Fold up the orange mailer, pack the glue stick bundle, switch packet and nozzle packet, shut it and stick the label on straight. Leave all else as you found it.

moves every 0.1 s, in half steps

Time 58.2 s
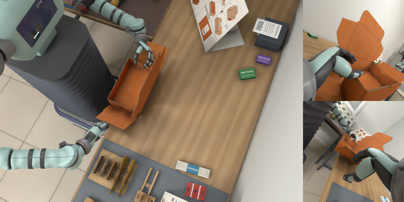C570 R423783319519595526556468577048t513509604i518570605m503570605e335727289 L462785398463517409410519540034t515483604i518437605m504436605e397767483

R524460542490500507500e529466482
R522458551486500509500
R520466550485500510500
R520474546486500509500
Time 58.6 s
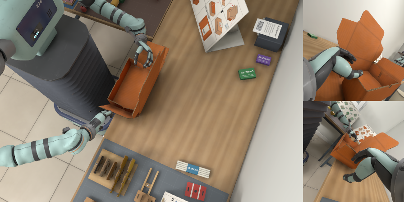C570 R428775329512598516558480579048t513509604i518570605m503570605e342719285 L462785398463517409410519540034t515483604i518437605m504435605e397767483

R519480544489500510500 L499500503501500502500
R518482542489500510500m501500501 L499502503502500504500
R518486542488500508500 L499502503503500505500
R519492544490500507500 L497502504
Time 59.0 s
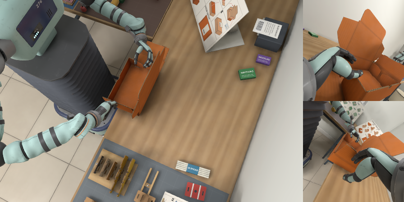C570 R432773337506600508559490580048t513509604i518570605m504569606e351717285 L462785398463517409410516540034t515483604i518437605m504436605e397767484

R522498547
R529504551 L498502501499500503500
R529512551501500497500
R527516547505500496500
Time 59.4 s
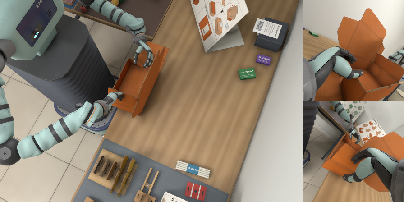C570 R438775348506600507559491580046t513509604i518567605m504568606e361721288 L462785398463517409410516540034t515482604i518437605m504436605e397767484

R518518533510498493500
R509518520512500492500
R502512510508500494500i500505500m499501499
R499504503503500496500
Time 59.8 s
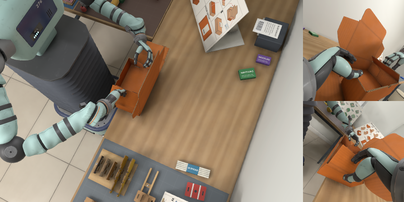C570 R440778351510598514558483580047t512509604i517567605m504569605e362726291 L462785398463517409410516540034t515482604i518437605m504436605e397767484

Ri500505500
Ri500505501
R501502502i500506501
R502510504505500496500
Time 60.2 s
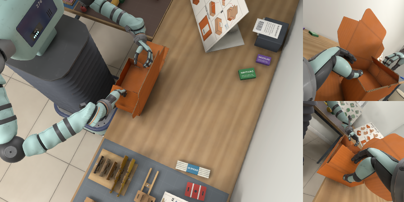C570 R440779351510598514558482580048t512509604i518569605m503570605e361727291 L462785398463517409410516540034t515482604i518437605m504436605e397767484

R504520505508498494500i501504500
R505528506
R505534506
R504532509490500507500i500501500
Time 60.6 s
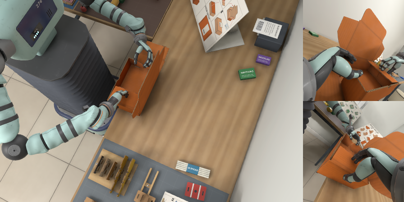C570 R441786353512598518557479580050t512509604i518573605m503569604e361732293 L462785398463517409410516540034t515482604i518437605m504436605e397767484

R503528507480500514500i499498500m500500501
R503532505480500514500i499497500
R503538505483500510500
R502536504486500509500i500498500m501499501
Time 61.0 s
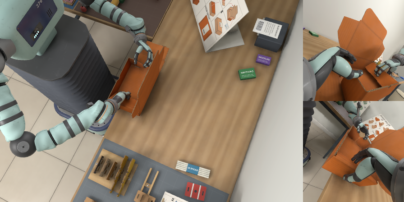C570 R442793354503600504558495582049t512509604i517570605m503571605e367732296 L462785398463517409410516540033t515482604i518437605m504436605e397767484

R503530501492500506500
R503518501
R500506500498500501500m500498500
hold
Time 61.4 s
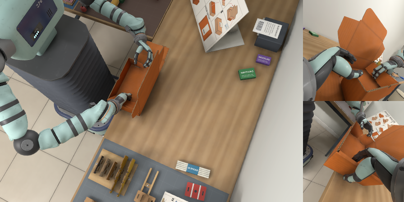C570 R442797353501600502558498582049t512509604i518570605m504570606e369734298 L462785398463517409410516540033t515482604i518437605m504436605e397767484

Rm499498500
Rt500503500i500498500m499499500
Rt500505500i500495500
R499500498502500499500t500505500
R499502498t500505500i500495500
R498502496t500501500i500499500
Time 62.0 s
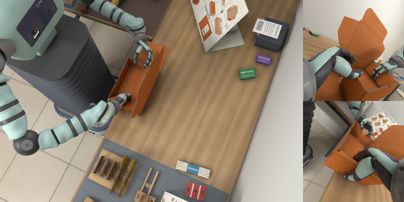C570 R442797353501600503557497582043t513513604i518566606m503570606e369734298 L462785398463517409410515540033t515482604i518437605m504436605e397767484

R496500497t500506499i500496499m500497499
R496500497t501507499i500494499m500496499
R498500496i500495499
R498500496499500498500i500495500m500496500
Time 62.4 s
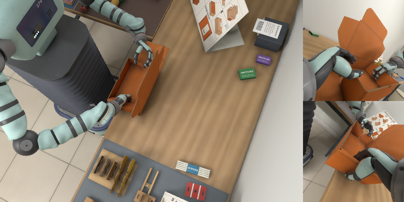C570 R442798353501600503558497582037t513517604i518564605m503568605e369734298 L462785398463517409410515540033t515482604i518437605m504437605e397767484

R498500496497502493500t500506500i500494500m500496500
R498498496492504488500t500507499i500493499m500496499
R496496497489502485500t500508499i500493499m500495499
R496496497490502485500t500509498i499492498m500495499
